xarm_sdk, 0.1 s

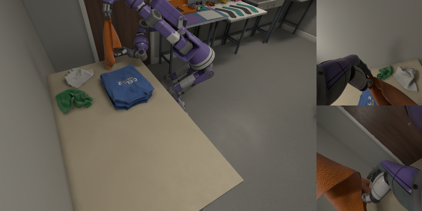R 647 115 928, 97 22 -9, 22 -98 0, 44, tips 15 17 124, 21 76 125, 4 76 125, -13 76 122. L 648 143 1218, 20 24 -95, -58 -75 -31, 2, tips 14 -42 122, 20 -59 125, 4 -60 125, -13 -55 122. Base. Camera 503 1441 1697, -11 -68 -73, -99 14 2
right.set_servo_cartesian([647.0, 114.9, 928.3, 178.3, -84.8, 14.4])
right.set_gripper_position(389)
right.move_thumb(15.2, 17.3, 124.2)
right.move_index(21.1, 76.0, 125.4)
right.move_middle(4.2, 76.3, 125.3)
right.move_ring(-12.6, 76.1, 121.7)
left.set_servo_cartesian([648.3, 143.2, 1218.2, -161.8, -0.3, -38.1])
left.set_gripper_position(20)
left.move_thumb(14.2, -42.3, 122.1)
left.move_index(20.5, -58.8, 125.2)
left.move_middle(3.8, -60.3, 125.4)
left.move_ring(-12.8, -54.6, 121.8)
base.move(0.0, 0.0, 0.0)

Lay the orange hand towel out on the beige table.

right.set_servo_cartesian([648.6, 114.6, 924.3, 178.5, -84.8, 14.3])
right.set_gripper_position(329)
right.move_thumb(15.2, 21.3, 124.2)
right.move_index(21.1, 73.5, 125.4)
right.move_middle(4.2, 74.3, 125.3)
right.move_ring(-12.6, 72.5, 121.7)
left.set_servo_cartesian([648.2, 143.3, 1218.2, -161.8, -0.3, -38.1])
left.set_gripper_position(0)
left.move_thumb(17.4, -56.5, 116.1)
left.move_index(20.1, -47.5, 120.5)
left.move_middle(4.4, -54.0, 123.1)
left.move_ring(-12.7, -54.8, 121.5)
base.move(-0.1, 0.2, 0.0)
